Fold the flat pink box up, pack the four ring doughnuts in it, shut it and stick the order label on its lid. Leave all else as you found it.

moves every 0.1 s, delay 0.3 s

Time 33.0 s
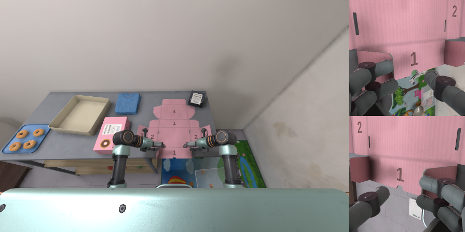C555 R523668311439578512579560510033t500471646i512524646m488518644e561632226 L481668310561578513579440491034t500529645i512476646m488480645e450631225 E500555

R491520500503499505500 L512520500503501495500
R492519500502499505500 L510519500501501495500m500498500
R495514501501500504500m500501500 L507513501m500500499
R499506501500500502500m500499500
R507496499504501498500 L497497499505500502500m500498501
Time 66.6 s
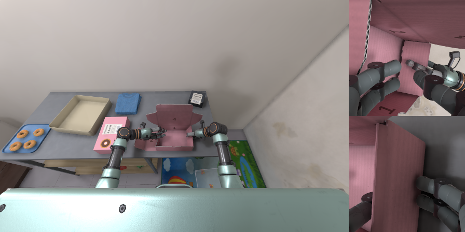C555 R530683337452584524588546514026t500476645i512518645m488518644e561632245 L484667335587540529538408511014t500516646i512485646m488485647e437632241 E500555

Ri500494499m500495499
Rt500514496m500494499 Lm500491501
Li500484503
hold
hold
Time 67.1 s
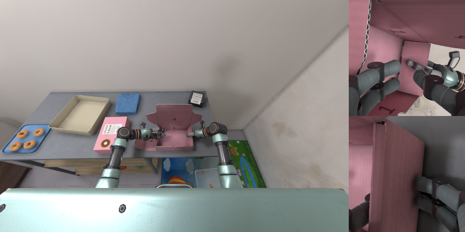C555 R530683337452585524588546514019t500480644i512516645m488516644e561632245 L484667335587540529538408511014t500516646i512485646m488485647e437632241 E500555

Ri500495498 Lm500490501
R502504503499501500500t500518493i500491497m500492497
R501505503t500519492i500490496m500491496
Rt500521492i500488496m500488496
Rt500520492i500487496m500488496 Lm500490502
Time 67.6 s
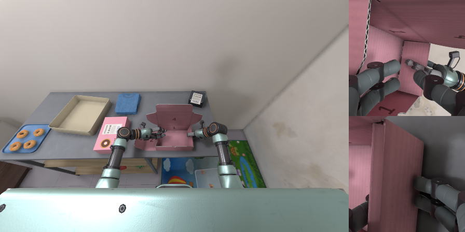C555 R530684337452585524588546514018t500480645i512515645m488515644e561632245 L484667335587540529538408511015t500516646i512484647m488485646e437632241 E500555

Rt500519492m500487496
R500504503500500500500t500520491i500486495m500486495
R500507502502500500500t500521490i500485494m500485494
R500511502504500501500 Li500486502
R499512501510500501500t500521490i500484493m500485494
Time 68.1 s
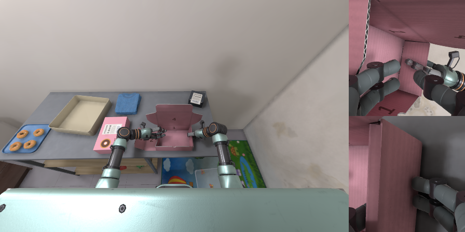C555 R531684337453585524588545513011t500485644i512513644m488513644e561632245 L484667335587540529538408511015t500516646i512484647m488484646e437632241 E500555

R498512501515500501500
R498513501518500501500t500523488i500486494
R498514501519500502500
R498515501520499502500t500524487i500485493m500485495 L500512501m500491502
R499518501521498502500
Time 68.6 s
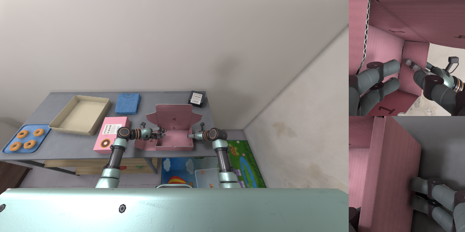C555 R531685337454580538589541520007t500486643i512511644m488510642e560632239 L484667335587540529538408511015t500516646i512484647m488484647e436632242 E500555

R500518501523497502500t500524487i500482492m500482494 Li500487502
R500518501523497503500
R501519500518495503500
Ri500479491m500479491
hold
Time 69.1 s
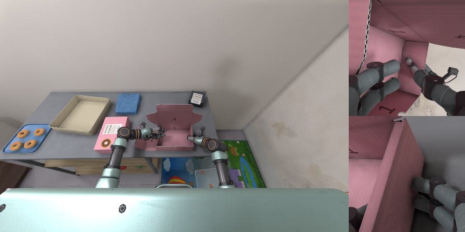C555 R531684339458567561591531529008t500489642i512513644m488513644e559632228 L485667336587539529538408511015t500516646i512484647m488485647e438632242 E500555

R504522498
R505521498505498503500t500518490i500478491m500478491
R506515499508498503500t500514493i500481493m500482493 Lm500491501
R507509500512497503500t500511495i500484495m500484495 Li500488501
R507505502516496503500t500509496i500486495m500486495
R506503502517494504500t500508497i500487496m500487496
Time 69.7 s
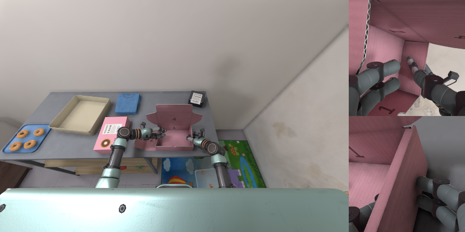C555 R530683339456561566590529532008t500492641i512517645m488517645e557631224 L484667336587540529538408511015t500516646i512484647m488485647e437632242 E500555

R506503501517493504500t500507497i500488496m500488497
R506504501517493504500m500489497
R506506500t500506498i500489497 Li500486503m500489502
R506509498m500489497
R506510498504494502500m500490497 Li500486503
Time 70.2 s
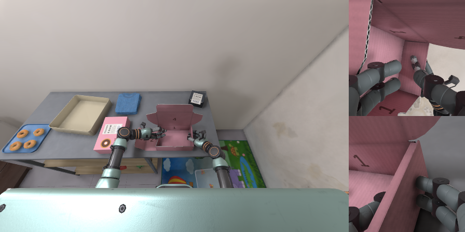C555 R530680340454548575589524538010t500490642i512517646m488517645e560631221 L485667335587540529538408511014t500516646i512486646m488485646e437632241 E500555

Ri500490497 Li500486503
Rt500507498
Rt500510496i500488496m500488496
Rt500519490i500481492m500481492
R505511497t500523487i500477490m500478490
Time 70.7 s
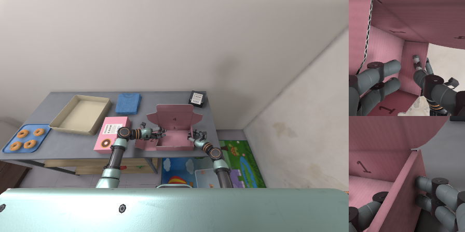C555 R531679341454542578589522540010t500489642i512516646m488516646e561630221 L485667335587540529538408511015t500516646i512485647m488485647e438632241 E500555

R505513497505494503500m500478490
R506515496506493503500 Li500487502
R506518495 Lm500489501
R506521495504493501500
hold
hold
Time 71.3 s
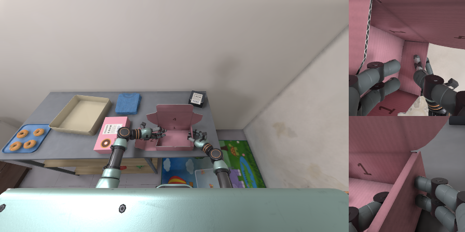C555 R531678341454538580589522541009t500490642i512516646m488516645e561630221 L485667335587540529538408511015t500516646i512484647m488485647e438632241 E500555

Lm500488502
Li500487501
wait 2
R506510497t500517491i500482492m500482493 Li500487502m500487502
R506499500t500512495i500487495m500486495
R506497501t500506498i500491497m500492497
Rt500504499i500495498m500495498
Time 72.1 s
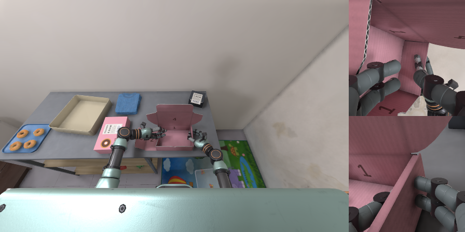C555 R531678341454537581589520541009t500490642i512515646m488516645e561630221 L485667335587540529538408511014t500516646i512485646m488485646e438632242 E500555

Rt500503499i500497499m500497499
Rt500502500i500498500m500498500
Rt500501500i500499500m500499500 Li500487503m500488503
Rt500501500i500499500m500500501
Rt500500499i500499500 L500511499m500489502
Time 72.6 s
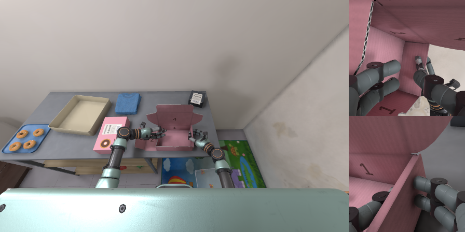C555 R531677340452538579587521543011t500488643i512515646m488515645e562630220 L484667335587540529538408511015t500516646i512485646m488484646e437632241 E500555

R501501502 L500506499
Ri500500499 L501499499m500491501
Rt500503500i500499500 L501493499i500491501m500493501
R502502501 L500488499i500496500m500497500
R507502500t500502500 L490485500i500505499m500505499
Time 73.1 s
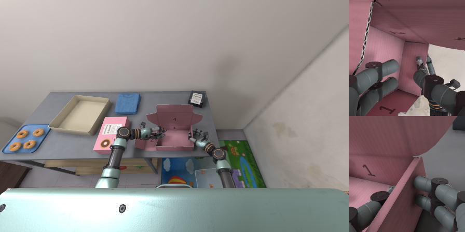C555 R531677340450536578586521546014t500485644i512516646m488516646e563630220 L484667335587540529539408511018t500516646i512481648m488481648e436632241 E500555

R513502499m500498499 L480487500i500510498m500508498
R517502500i500498500 L483493501i500510498m500508498
R518502500 L490498501500501502500t500498500i500507499m500507499
R518503500 L478501502503506511500t500497499i500503499m500503499
R516504500i500499500 L458503502505511521500t500494498i500504498m500504498
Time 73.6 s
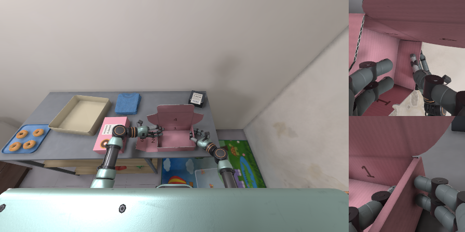C555 R534676340449536578586521546013t500486644i512516646m488517647e566630219 L480661334588539528537408511021t500516646i512477648m488479648e431631239 E500555

R510505500 L444507502505513526500t500498499i500502499m500501499
R504507500m500499500 L444513501503511527500t500496499i500505499m500504499
R502509500 L447520499501509528500t500494498i500506499m500506499
R502510500i500498499 L455527497499506528500t500492497i500507498m500507498
L472538495497504528500t500502501i500499501m500498501
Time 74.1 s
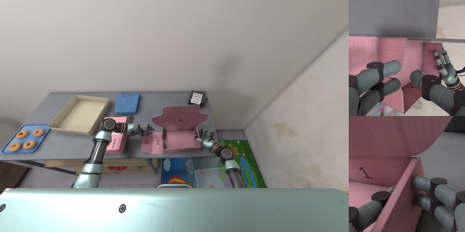C555 R541676340449536578586521547013t500486644i512516647m488516646e573630220 L463661334579558520559419501009t500512644i512485646m488486645e419628244 E500555

R501509499 L489545494496502528500t500507503m500497502
R501508499501499500500i500499500 L500533496496501519500
L503514499
L502503501500500502500
R501508499
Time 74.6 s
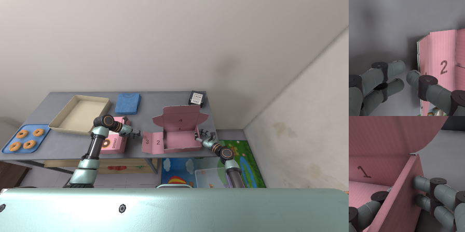C555 R542678340449536578586522546013t500486644i512515646m488516646e574630221 L443677332544589511590456494004t500510644i512489646m488489646e420628247 E500555

Ri500501500
hold
hold
Ri500498499 L502502502
hold
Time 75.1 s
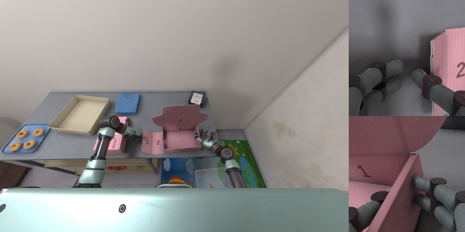C555 R541678340449537578586522546013t500486644i512515646m488516646e574630221 L442680332538592510593463495010t500514646i512488646m488487647e424629247 E500555

L502502502
hold
Ri500499500
hold
L500498495500499502500
L497492482500496506500
L498494477500494505500
L505504485499494498500
L509511496499495495500
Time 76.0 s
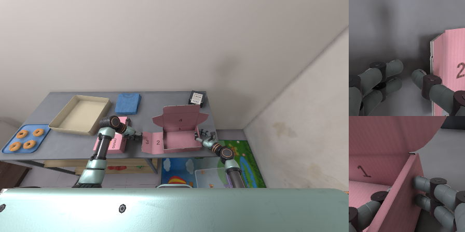C555 R542678340449537578586522546013t500486644i512515646m488516646e574630221 L442680331537592510593463495010t500514646i512488646m488487647e424629247 E500555

hold
hold
Ri500500501
hold
Rt500506498i500498499m500497499 L503503501500501496500
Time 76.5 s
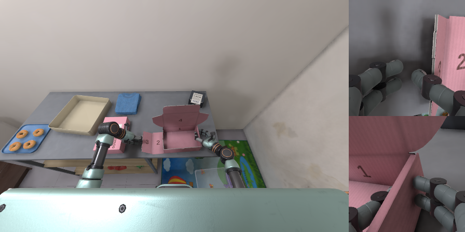C555 R542678340449537578586522546013t500486644i512515646m488516646e574630221 L443680325536592513593463503010t500514646i512487646m488487647e423629238 E500555

Rt500511496i500493497m500494498 L505505502500502488500
Rt500514494i500491496m500491497 L506507502501502483500
L507507502501502481500
L512507502500502481500t500503500i500497500m500497500
L520506504499501481500t500504500
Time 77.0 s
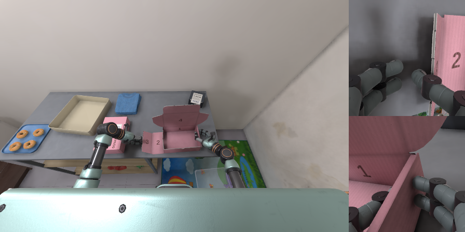C555 R541678340449537578586522546010t500488644i512514646m488515646e574630221 L444681325546588512589454502010t500514646i512487646m488487647e420628239 E500555

L525505504498501482500t500508500i500494500m500494500
L526502503498501485500t500507500
L522500503498501488500t500510499i500493500m500493500
L518499502498501490500t500508499
L516498502498501491500t500512500i500493500m500493500
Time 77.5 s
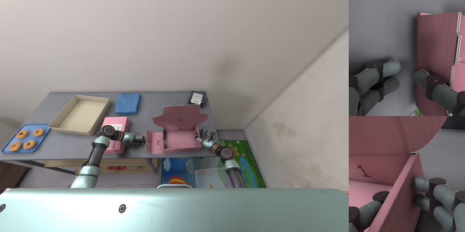C555 R542678340449537578586522546009t500488644i512514646m488515646e574630221 L453683326572568510569427500018t500519646i512484646m488483647e418627242 E500555

L515497501498500492500t500511501
L515497502498500493500t500514501i500493500m500493500
L515497502499500493500
R499508500 L513497502500501493500t500513501i500493500m500493500
R494507500 L508499501500500495500
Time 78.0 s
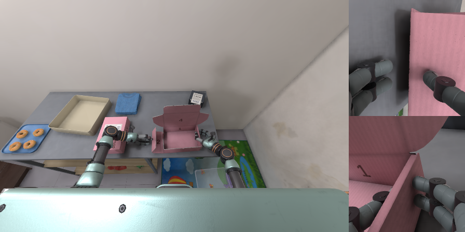C555 R542678340449537578586522546009t500488643i512514646m488515646e574630221 L461681326583555508555417502036t500528644i512475646m488475647e422628246 E500555

R490507500 L504499502501500496500t500507501i500496500m500496500
R487507500 L502499503501500496500t500503501
R485507500 L503496503504500497500t500497501i500501500m500501500
R485507499t500511495i500492498m500490497 L507490504509500499500i500501500m500501500
R486507499 L509488504512500504500t500493500i500501500
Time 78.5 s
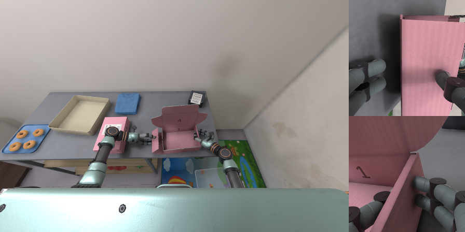C555 R539678340449537578586522546009t500490643i512514646m488516646e571630221 L464679327589546508546411501058t500542645i512468646m488468647e423629247 E500555

R487507499 L508490504512499510500t500496499i500504499m500504499
R489507499 L508494504511498514500t500490498i500510498m500509498
R493507499 L511496504509497515500t500486497i500514497m500512497
L513497503508496515500i500513498
L514497503507495516500i500512498m500508499
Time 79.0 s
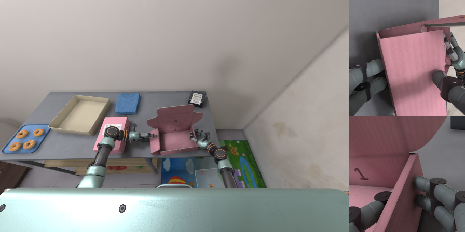C555 R533678340449536578586521546008t500490643i512515646m488516646e566631221 L467674328585550516552415487052t500538645i512467646m488470646e423629243 E500555

L514498503505495517500t500497501i500508500m500503501
L514498504505495517500t500500501i500505500
L516500504505494517500i500501500m500499500
L519501505505493517500t500499499i500498500m500499499
L516507503502494514500
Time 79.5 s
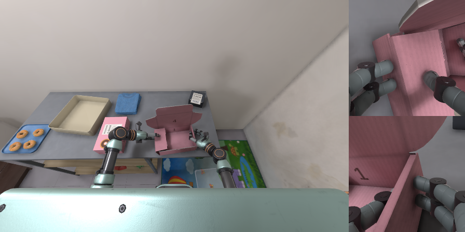C555 R532678340449536578586521546008t500490643i512515646m488516646e564631221 L472672330566569529574436483032t500528644i512477646m488481645e433631234 E500555

L508517500498496510500t500499499i500498500
L502525499495499505500t500498501i500504500m500502501
L499526501494500502500t500498501i500505500
L498522503495500500500
L497519504495500500500t500496500i500502500m500502501
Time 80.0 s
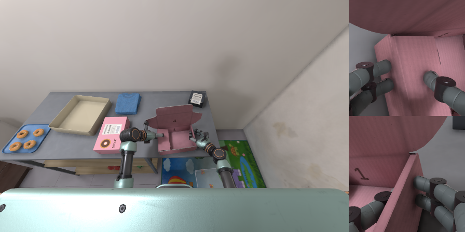C555 R532678341449536578586521546008t500490643i512515647m488516646e564631221 L477674331546581537589455488034t500528643i512475646m488478644e455632230 E500555

L497516504495500500500t500495499i500502500m500503500
L496513504494500500500t500493499i500503500m500504500
L496510504495500500500i500505499m500504499
Lt500491498i500505499m500504499
Lt500490498i500505499m500504499
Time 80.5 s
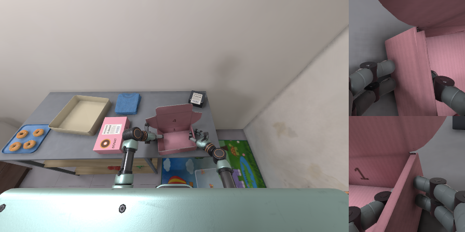C555 R532678340449536578586521546008t500490643i512515647m488516646e564631221 L475682332545584531589455492030t500527645i512479646m488481646e452632235 E500555

L499505501t500488497m500504499
Lt500488497i500505499m500504499
Lt500487497i500506499m500505499
Lt500486496m500506498
Lt500485496i500507498m500506498
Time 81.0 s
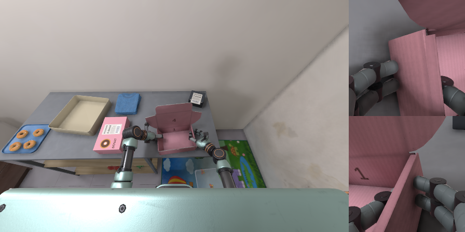C555 R531678340449536578586521546008t500490643i512515647m488516646e563631221 L475683332545584528589454494026t500526645i512483645m488484645e451632237 E500555

Lt500485495i500508497m500507498
Lm500507498
hold
L500504501i500508498
hold
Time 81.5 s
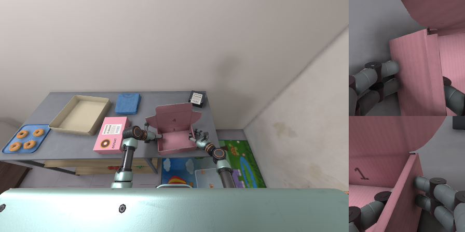C555 R531678340449536578586521546008t500490643i512515647m488516646e564631221 L474684332545585528589455494022t500524645i512484645m488486645e451632237 E500555

L500504500t500482494i500511497m500510497
L502504497499498500500t500481493i500511496
L503505494499496499500t500480493i500512496m500511496
Rt500511494i500493498m500489496 L504504495499497499500t500480492i500514495m500513495
Lt500480492i500515495m500514495
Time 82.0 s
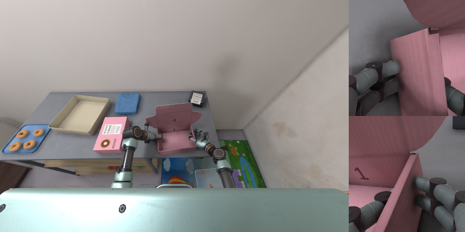C555 R532678340449536578586521546008t500490643i512515647m488516646e564631221 L474684332545585529589455494020t500522645i512485645m488487645e451632237 E500555

Li500515494m500515494
L503505499499500499500t500480492i500516494m500516494
L504508498501500499500
L504512498504500499500t500480491i500517493m500517493
L505513498510501500500
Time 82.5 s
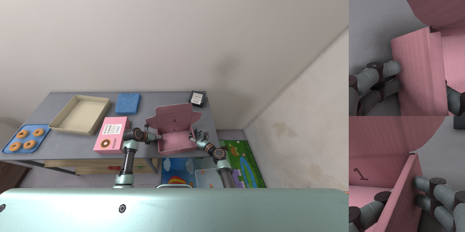C555 R532678340449536578586521547008t500490643i512514647m488516646e564631221 L475684331543585531590456497015t500518644i512486645m488487645e453632234 E500555

L505513497515501500500t500480490
L506512497517501500500
L506514498518502501500t500480490i500516493
L506516498520502501500i500517492m500516494
L505518498522503501500t500480490i500518492
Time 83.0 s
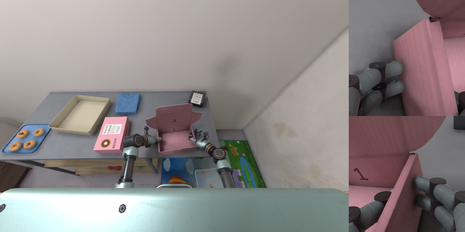C555 R532678341449536578586521547008t500490643i512515647m488516646e564631221 L474685331541579545591459491009t500515643i512488644m488490643e454631228 E500555

L504518498523504501500t500480490i500520491m500519493
L503519498523506501500t500480490m500521492
L501520498518506503500
hold
Lt500485492i500527488m500528489
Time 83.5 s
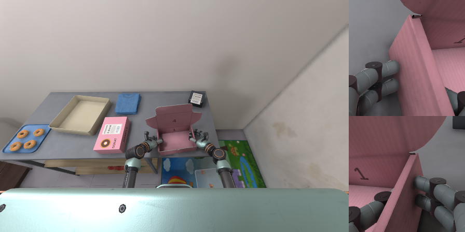C555 R532678341449536578586521546008t500490643i512515647m488516646e564631222 L475684332537564567592464483010t500510640i512483646m488483645e458629218 E500555

hold
L496522498t500488494i500526489m500527490
L495516499508503505500t500491496i500523491m500524492
L494510500512503505500t500494498i500520493m500521493
L494506501516505504500t500496499i500518494m500519494
L494504502519507504500t500497499i500516495m500517495
L495504501518507504500t500497499i500514496m500516496
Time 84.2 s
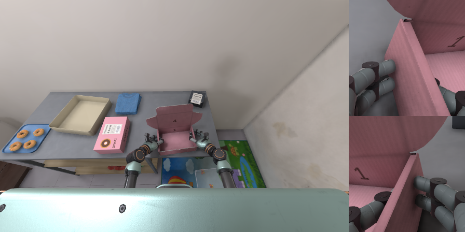C555 R532678340450536579586521546008t500491642i512515646m488516646e564631221 L476682332538558572592466479011t500508640i512480647m488480646e459628215 E500555

L495506500516507504500t500497499i500513496m500514496
L497509500511507504500i500511497
L497511499t500496499i500509497m500512497
L498512498t500496499i500511496m500512496
Li500510496
